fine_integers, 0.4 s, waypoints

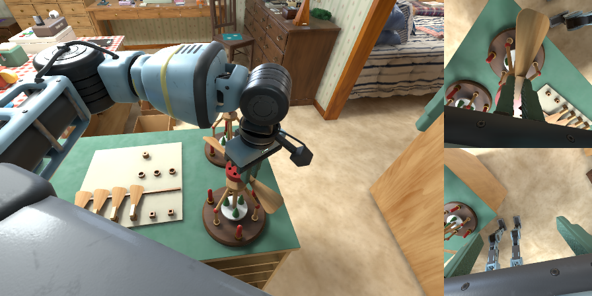R 490 -234 407, 0 0 -100, 0 -100 0, 110. L 404 80 245, 2 4 -100, -85 52 0, 12. Base. Camera 124 30 616, 65 26 -71, 38 -93 0
49049,-23445,40737,31412,1,70,11000,40358,7958,24546,-15111,27074,355,1164,0,0,0

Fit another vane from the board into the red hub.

49046,-23443,40738,31412,2,70,11000,40372,7960,24636,-15111,27074,355,2373,-12,2,0
